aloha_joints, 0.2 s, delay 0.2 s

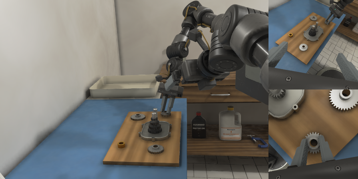R joints -5 105 -38 135 -20 -13 -99, 330 -435 44, 36 26 -90, 59 -81 0, 25. L joints 89 39 -65 142 -54 -4 -69, 383 22 294, 12 -82 -56, -99 -11 -6, 110. Torso joints 691. Camera 641 731 511, -14 -95 -28, -98 17 -8
[1.557, 0.680, -1.134, 2.472, -0.949, -0.070, -1.201, 1.00, -0.084, 1.841, -0.657, 2.353, -0.358, -0.233, -1.724, 0.23, 0.691]

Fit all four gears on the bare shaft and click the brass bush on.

[1.556, 0.680, -1.133, 2.469, -0.948, -0.068, -1.203, 1.00, -0.242, 1.873, -0.213, 2.461, -0.586, -0.233, -1.444, 0.00, 0.690]
